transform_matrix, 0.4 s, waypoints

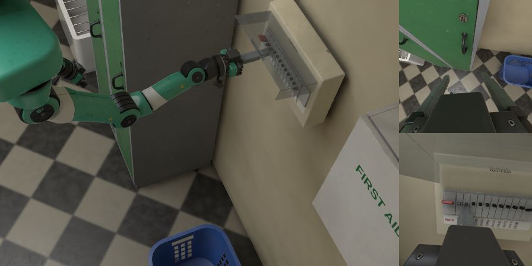R 690 -311 1416, 97 -25 -3, -25 -97 0, 0. L 329 200 984, 48 0 -88, 0 -100 0, 80. Base. Camera -219 -1011 2702, 37 39 -84, 79 -61 6
right matrix: 0.026 -0.251 0.968 0.690 -0.007 -0.968 -0.251 -0.311 1.000 -0.001 -0.028 1.416; gripper: 0.000
left matrix: 0.878 0.000 0.479 0.329 0.000 -1.000 0.000 0.200 0.479 0.000 -0.878 0.984; gripper: 0.080
base: 0.000 0.000 0.000

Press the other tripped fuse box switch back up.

right matrix: 0.026 -0.252 0.968 0.677 -0.007 -0.968 -0.251 -0.308 1.000 -0.001 -0.027 1.415
left matrix: 0.878 -0.001 0.479 0.329 -0.001 -1.000 0.000 0.200 0.479 0.000 -0.878 0.984
